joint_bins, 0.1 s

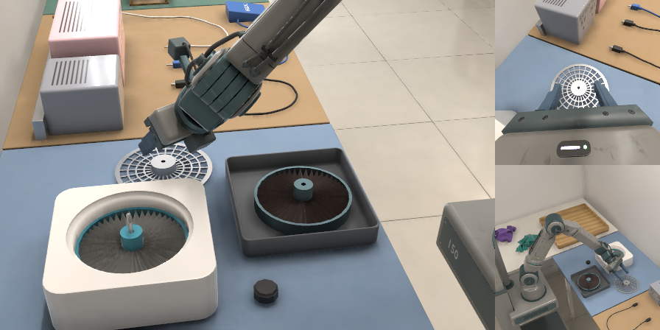R joints 16 26 3 113 -81 32 -64, 586 -238 870, 36 -61 -71, -86 -51 0, 64. Torso joints 396. Camera 582 591 1392, -12 -81 -57, -99 15 0

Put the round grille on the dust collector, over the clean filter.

128 130 127 127 126 127 130 148 128
